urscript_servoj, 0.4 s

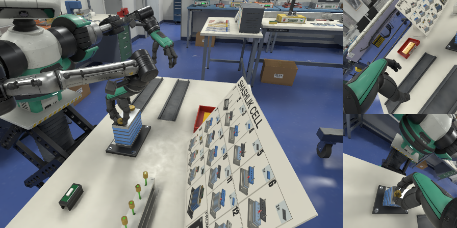R joints 107 27 -98 82 133 -101 -110, 429 -65 122, 0 0 -100, -98 21 0, 17, tips 15 31 125, 24 62 125, 6 63 126, -10 40 64, -21 39 58. L joints 107 98 -80 131 88 -70 23, 415 322 182, 0 -1 -100, -98 21 0, 77, tips 15 -1 124, 24 -93 125, 7 -93 126, -10 -40 66, -22 -39 59. Torso joints 229. Base. Camera 777 -516 496, -30 78 -54, 93 36 0
servoj([1.8743, 0.4628, -1.7044, 1.4385, 2.3229, -1.7679, -1.9148]) # right
rq_move(209) # right
set_thumb([0.015, 0.031, 0.125]) # right
set_index([0.024, 0.062, 0.125]) # right
set_middle([0.006, 0.063, 0.126]) # right
set_ring([-0.010, 0.040, 0.064]) # right
set_little([-0.021, 0.039, 0.058]) # right
servoj([1.8634, 1.7070, -1.3993, 2.2861, 1.5285, -1.2261, 0.4044]) # left
rq_move(51) # left
set_thumb([0.015, -0.001, 0.124]) # left
set_index([0.024, -0.093, 0.125]) # left
set_middle([0.007, -0.093, 0.126]) # left
set_ring([-0.010, -0.040, 0.066]) # left
set_little([-0.022, -0.039, 0.059]) # left
set_torso([0.229])
set_base([0.000, 0.000, 0.0000])

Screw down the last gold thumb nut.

servoj([1.9265, 0.7520, -1.7526, 1.7243, 2.3296, -1.2696, -1.2581]) # right
rq_move(249) # right
set_thumb([0.016, 0.042, 0.121]) # right
set_index([0.023, 0.058, 0.123]) # right
set_middle([0.006, 0.057, 0.123]) # right
set_ring([-0.010, 0.040, 0.059]) # right
set_little([-0.021, 0.040, 0.055]) # right
servoj([1.8617, 1.7066, -1.4011, 2.2856, 1.5266, -1.2241, 0.4044]) # left
set_thumb([0.015, 0.000, 0.124]) # left
set_ring([-0.010, -0.041, 0.065]) # left
set_little([-0.021, -0.039, 0.059]) # left
set_base([0.000, 0.000, -0.0002])
